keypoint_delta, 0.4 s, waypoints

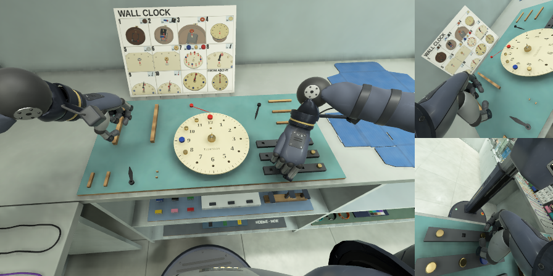R 229 493 255, 0 100 0, -38 0 -93, 9, tips 18 30 106, 17 65 108, 6 44 74, -10 40 66, -21 39 59. L -220 376 305, 0 100 0, -36 0 -93, 11, tips 17 -29 107, 18 -65 108, 7 -44 74, -10 -41 66, -21 -39 60. Camera 516, 0 80 60, 100 0 0

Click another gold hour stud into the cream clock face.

R499502501498500493503500506t500505500i501495500m499500500r500501499l500500499 L500500500498500495502500504t501500500i500500500m500500500r500500500l500500500
